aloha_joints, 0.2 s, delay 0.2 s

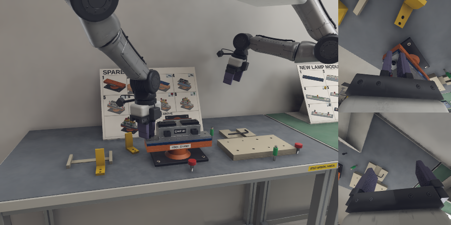R joints -40 0 0 140 -1 -87 0, 188 -233 209, 23 0 -97, 0 -100 0, 94. L joints 48 53 -114 109 36 -52 -101, 269 284 90, 0 0 -100, -4 -100 0, 16. Torso joints 653. Base. Camera -242 880 392, 55 -78 -28, -82 -58 0
[0.838, 0.929, -1.989, 1.894, 0.633, -0.900, -1.766, 0.17, -0.698, -0.008, -0.002, 2.437, -0.009, -1.512, -0.003, 1.00, 0.653, 0.000, 0.000, 0.000]

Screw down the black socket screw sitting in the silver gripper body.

[0.633, 0.990, -1.727, 1.899, 0.631, -0.958, -0.949, 0.17, -0.697, -0.008, -0.002, 2.438, -0.010, -1.512, -0.003, 1.00, 0.652, 0.000, 0.000, 0.000]
